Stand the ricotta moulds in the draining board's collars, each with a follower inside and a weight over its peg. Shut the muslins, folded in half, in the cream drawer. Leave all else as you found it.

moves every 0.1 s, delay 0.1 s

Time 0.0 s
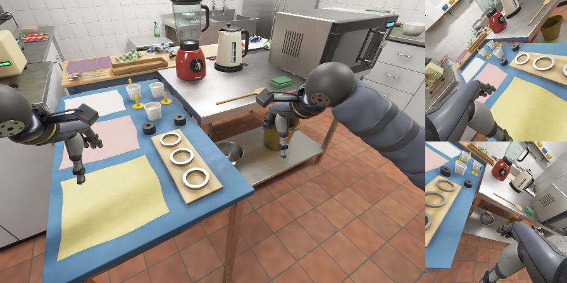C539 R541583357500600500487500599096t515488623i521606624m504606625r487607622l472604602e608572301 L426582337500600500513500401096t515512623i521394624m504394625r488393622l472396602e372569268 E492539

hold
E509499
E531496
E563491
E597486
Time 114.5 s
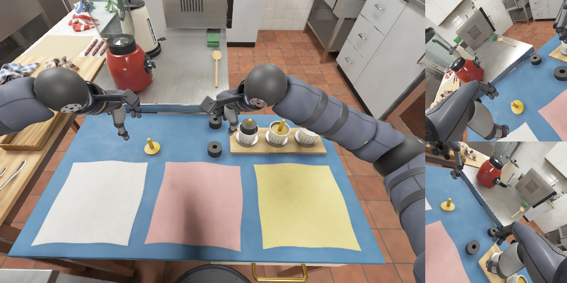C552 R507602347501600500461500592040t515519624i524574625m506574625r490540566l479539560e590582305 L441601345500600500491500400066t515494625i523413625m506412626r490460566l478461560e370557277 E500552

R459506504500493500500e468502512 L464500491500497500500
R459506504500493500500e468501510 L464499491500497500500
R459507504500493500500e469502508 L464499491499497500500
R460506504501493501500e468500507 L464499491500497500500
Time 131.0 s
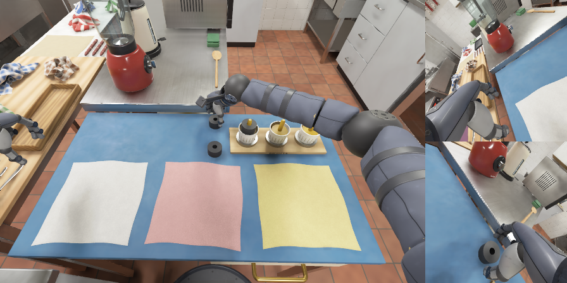C552 R502633385500600500459500591065t515507624i524587625m507587625r490540566l478539559e576575313 L381603329500600500507500400066t515494625i523413625m506412626r490460566l478461560e360547228 E500552

R500505500
hold
hold
hold
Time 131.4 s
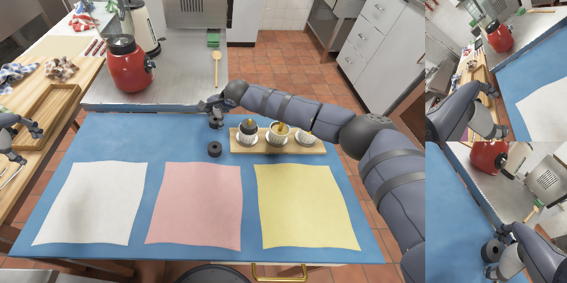C552 R502636385500600500459500591065t515507624i524587625m507587625r490540566l478539559e575576313 L381603329500600500507500400066t515494625i523413625m506412626r490460566l478461560e360547228 E500552

Rt500506500i500494500m500495500
hold
Rt500506500i500494500m500495500
Rt500504500i500495500m500495500
Rt500504500i500495500m500495500
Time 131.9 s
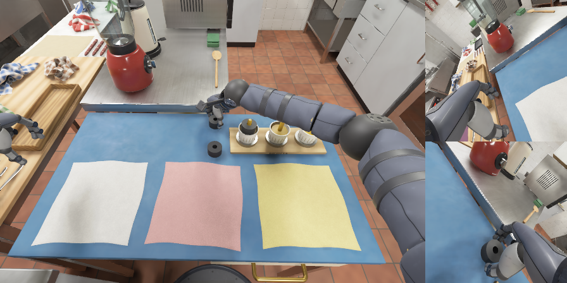C552 R502636385500600500459500591053t515513624i524580625m507582625r490540566l478539559e575576313 L381603329500600500507500400066t515494625i523413625m506412626r490460566l478461560e360547228 E500552

Rt500504500i500495500m500495500
Rt500504500i500496500m500495500
Rt500504500i500501500m500499500
Rt499500500i499500500
Rt500508499i499496500m500496499r500500499l501500499
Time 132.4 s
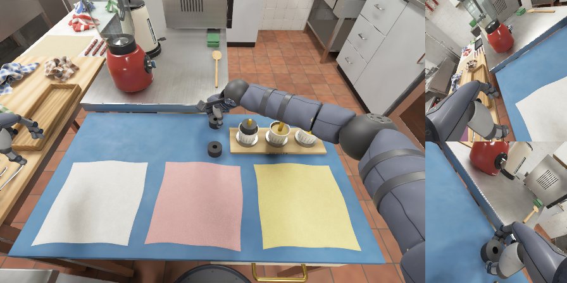C552 R502636385500600500459500591045t515517625i524577625m507577625r490540566l478539559e575576313 L381603329500600500507500400066t515494625i523413625m506412626r490460566l478461560e360547228 E500552

Rt501517497i499491499m499491498r500500497l501500497
Rt502523495i499488498m499488497
Rr500500497l501500497
Rt502523495i499488498m500488497r500500497
Rl501501498
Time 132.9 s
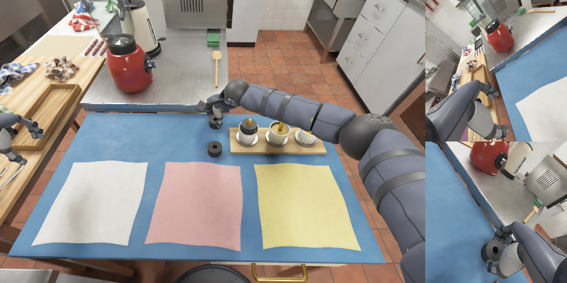C552 R502636385500600500459500591041t515519624i524575625m506576625r490540562l479539555e575576313 L381603329500600500507500400066t515494625i523413625m506412626r490460566l478461560e360547228 E500552

Rr500500497l500500498
Rl500500498
R501496500r500501497l500500498
R501490500
R500481500
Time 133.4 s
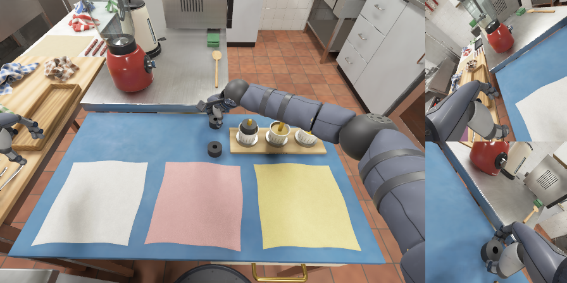C552 R502636385500600500459501591041t515519624i524575625m506576625r490540559l479539553e575576313 L381603329500600500507500400066t515494625i523413625m506412626r490460566l478461560e360547228 E500552

R499473499r500501499l500501499
R499466499e504483504
R500462500e505479504
R504460499t501523495r499501499l500501499e507479503
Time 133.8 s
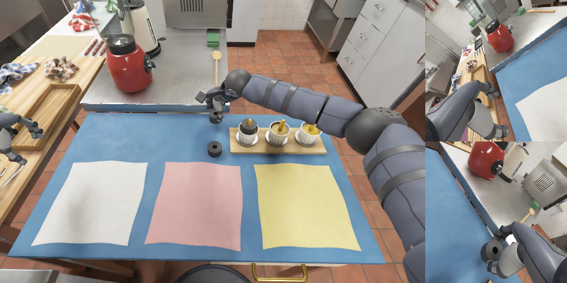C552 R502626384500600500459500591041t515519624i524575625m506575625r490541557l479540552e577571314 L381603329500600500507500400066t515494625i523413625m506412626r490460566l478461560e360547228 E500552

R509462498500501500500e512480500
R516465496500503500500
R524469495500504500500
R529476494500505500500
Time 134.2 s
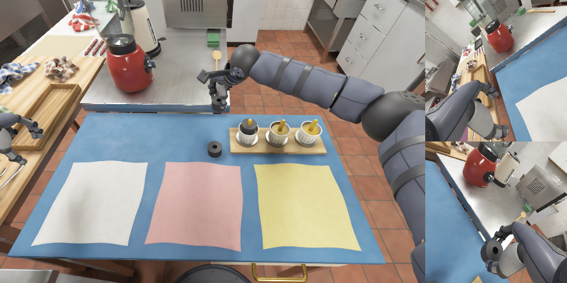C552 R506611384500600500460500592041t515519624i524575625m506575625r490542556l478541551e581563314 L381603329500600500507500400066t515494625i523413625m506412626r490460566l478461560e360547228 E500552

R533484493500506500500
R534491492500506500500
R535494492500506500500
R535495492500507500500
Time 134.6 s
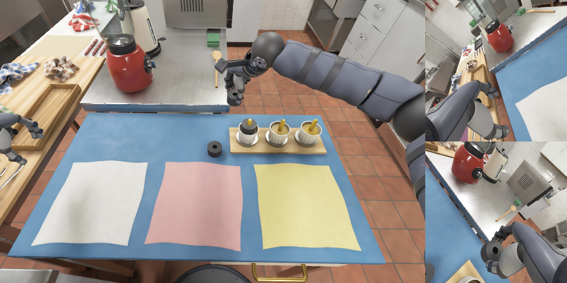C552 R519603381500600500468500595041t515519624i524575625m506575625r490542556l478541551e592560310 L381603329500600500507500400066t515494625i523413625m506412626r490460566l478461560e360547228 E500552

R535496492499507500500e525496485
R534496492499507500500e522495486
R534496492500507500500e523495484
R534497492500507500500
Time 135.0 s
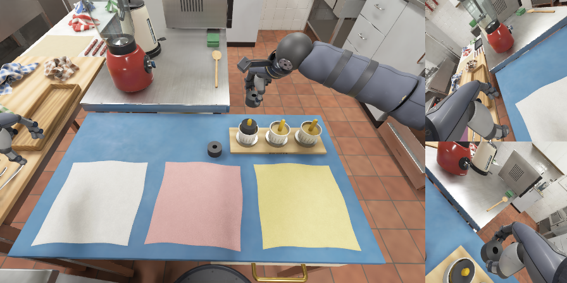C552 R536602377500600500479500598041t515519624i524575625m506575625r490542556l478541551e605559302 L381603329500600500507500400066t515494625i523413625m506412626r490460566l478461560e360547228 E500552

R534497491500507500500
R534497491500507500500
R534498491500507500500
R534498491500507499500
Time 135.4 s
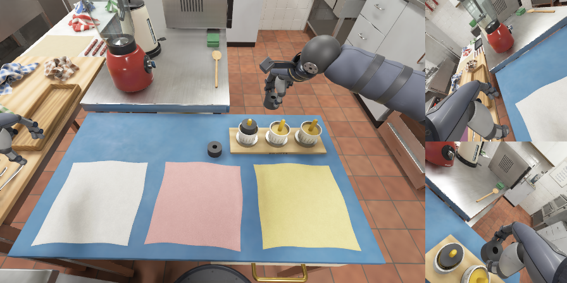C552 R548601374500600500488500599041t515519624i524575625m506575625r490542556l478541551e612559296 L381603329500600500507500400066t515494625i523413625m506412626r490460566l478461560e360547228 E500552

R534498490500507499500
R534498490500507500500
R534498490499506500500
R531499490499505500500
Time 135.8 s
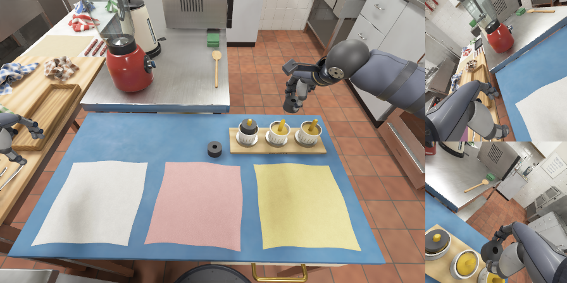C552 R563601370500600500499500600041t515519624i524575625m506575625r490542556l478541551e620559287 L381603329500600500507500400066t515494625i523413625m506412626r490460566l478461560e360547228 E500552

R528500491500505500500e514495480
R525501491500505500500
R522501492500504500500
R518504493
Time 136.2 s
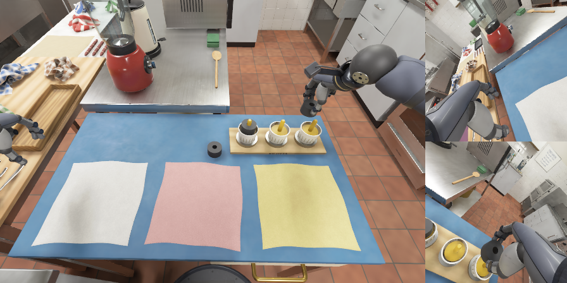C552 R575602366500600500506500600041t515519624i524575625m506575625r490542556l478541551e625557279 L381603329500600500507500400066t515494625i523413625m506412626r490460566l478461560e360547228 E500552

R515505495500502500500
R510507496
R504508498
R501506499
